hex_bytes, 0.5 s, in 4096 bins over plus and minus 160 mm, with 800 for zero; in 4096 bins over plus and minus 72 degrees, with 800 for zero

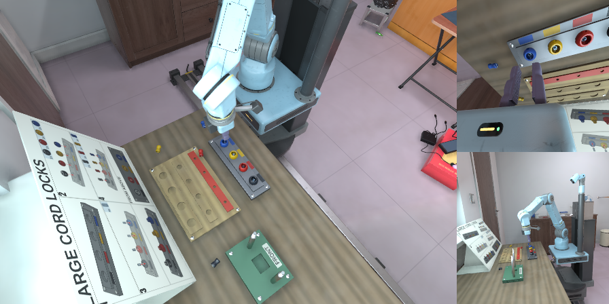R 12 618 445, 11 99 7, 48 1 -88, 20. Base. Camera 695, 3 85 53, 100 -4 0

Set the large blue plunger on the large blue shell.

75A69E82580E670BDDB8E800800800
